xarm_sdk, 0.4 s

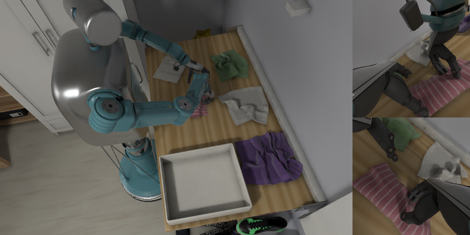R 429 90 807, -46 15 -87, 88 -6 -47, 39, tips 15 19 124, 21 73 125, 4 73 125. L 441 203 852, 2 -21 -98, -99 16 -5, 94, tips 15 8 124, 22 -102 125, 5 -101 126. Base. Camera 257 -713 1915, 1 55 -84, 98 -18 -11
right.set_servo_cartesian([429.2, 90.2, 807.0, -151.6, -6.1, 83.0])
right.set_gripper_position(348)
right.move_thumb(14.8, 18.8, 124.2)
right.move_index(21.1, 73.0, 125.1)
right.move_middle(4.1, 73.4, 125.0)
left.set_servo_cartesian([441.0, 203.1, 852.1, -176.9, -11.9, -99.9])
left.set_gripper_position(835)
left.move_thumb(14.8, 7.6, 124.4)
left.move_index(21.6, -102.2, 125.4)
left.move_middle(4.5, -101.2, 125.6)
base.move(0.0, 0.0, 0.0)

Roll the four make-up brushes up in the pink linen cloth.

right.set_servo_cartesian([439.4, 88.9, 806.1, -151.7, -6.2, 83.0])
right.set_gripper_position(353)
right.move_thumb(15.8, 20.0, 124.2)
right.move_index(21.1, 74.9, 126.0)
right.move_middle(4.1, 75.2, 125.9)
left.set_servo_cartesian([441.1, 203.0, 852.1, -176.9, -11.9, -99.9])
left.move_thumb(14.9, 7.5, 124.6)
left.move_index(21.6, -101.5, 125.5)
left.move_middle(4.6, -101.4, 125.5)
